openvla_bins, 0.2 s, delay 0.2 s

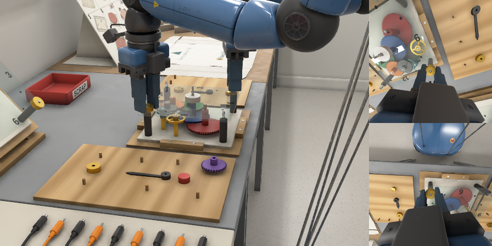R 114 -91 1077, 2 91 40, 1 40 -91, 23. L -78 -40 969, 1 91 41, -73 29 -62, 23. Base. Camera 440, -1 -91 -40

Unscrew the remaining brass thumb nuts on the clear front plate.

128 128 128 128 128 128 100 128 128 128 128 128 128 96 128 128 128
